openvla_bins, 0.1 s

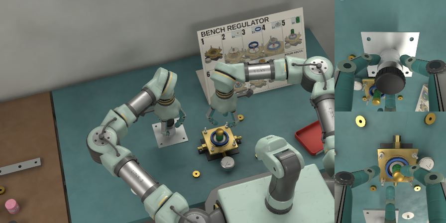R 200 29 1721, 7 61 79, -26 78 -57, 41, tips 0 -28 147, 25 14 147, -25 15 147. L 7 52 1717, 8 61 79, -70 -53 48, 38, tips 0 27 146, 24 -14 146, -23 -13 146. Base. Camera 1523, -7 -61 -79

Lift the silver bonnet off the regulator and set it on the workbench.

127 130 126 128 128 128 75 128 128 128 128 128 128 128 128 128 114 134 136 128 128 128 41 128 128 128 128 128 128 128 128 128 128 128 128
